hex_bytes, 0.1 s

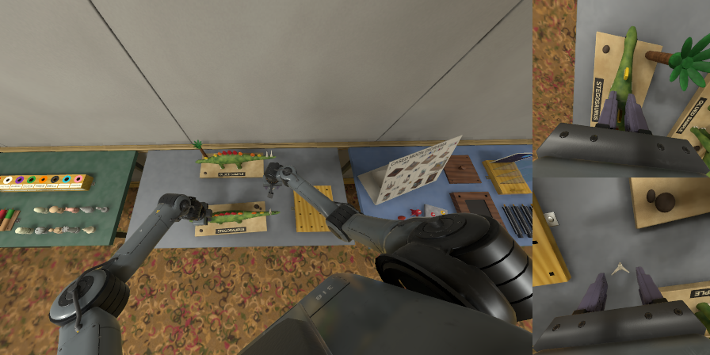R 30 941 314, 0 100 0, -100 0 -4, 52. L -284 871 135, 1 100 2, -8 -2 100, 18. Base. Camera 996, 0 93 36, 100 0 0

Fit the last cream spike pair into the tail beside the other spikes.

800800800800800800738800800800800800800D0D800800800
